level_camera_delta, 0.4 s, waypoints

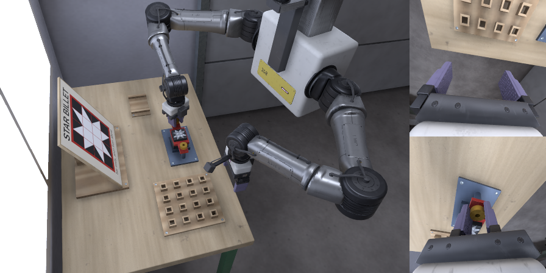R -50 952 928, 0 100 0, 71 0 71, 26. L 156 876 623, 0 100 0, -28 0 96, 94. Camera 1034, 5 75 66, 100 -7 0

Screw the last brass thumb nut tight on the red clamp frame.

R500502500500500500515 L500499500500499500500
